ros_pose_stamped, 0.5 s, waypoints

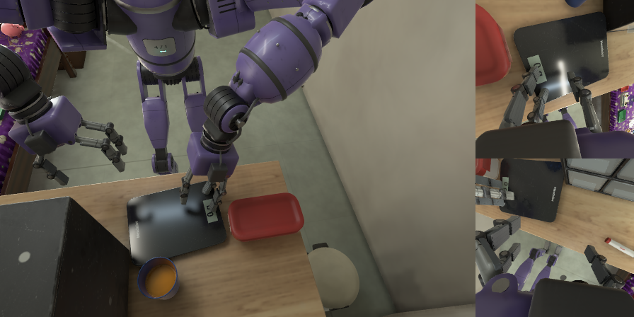R 483 -154 125, 25 29 -92, 10 -96 -28, 128. L 542 61 53, 23 -30 -92, 5 -95 32, 54. Camera 830 75 664, -52 14 -84, 18 98 5
right_pose: {position: {x: 0.4829, y: -0.1536, z: 0.1254}, orientation: {x: -0.980, y: -0.031, z: -0.130, w: 0.145}}
right_gripper: {position: 0.1279}
left_pose: {position: {x: 0.5415, y: 0.0610, z: 0.0532}, orientation: {x: 0.980, y: 0.042, z: 0.111, w: 0.160}}
left_gripper: {position: 0.0545}

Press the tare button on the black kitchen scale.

right_pose: {position: {x: 0.4835, y: -0.1541, z: 0.1251}, orientation: {x: -0.980, y: -0.030, z: -0.132, w: 0.143}}
left_pose: {position: {x: 0.5391, y: 0.0610, z: 0.0800}, orientation: {x: 0.978, y: 0.044, z: 0.115, w: 0.166}}
left_gripper: {position: 0.0549}
